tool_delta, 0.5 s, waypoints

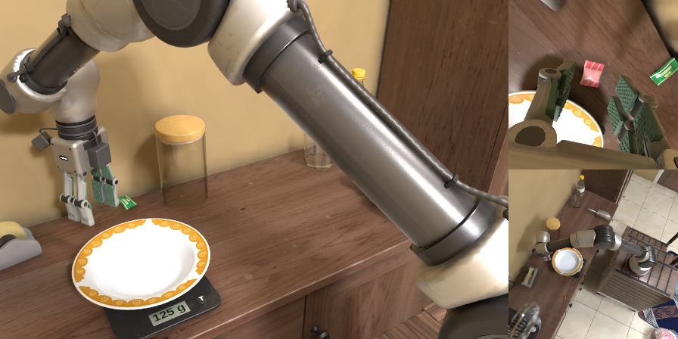R -292 485 708, 0 100 0, 43 -1 90, 54. Camera 570, 0 50 87, 100 -1 0

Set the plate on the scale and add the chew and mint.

R500499565501501495500
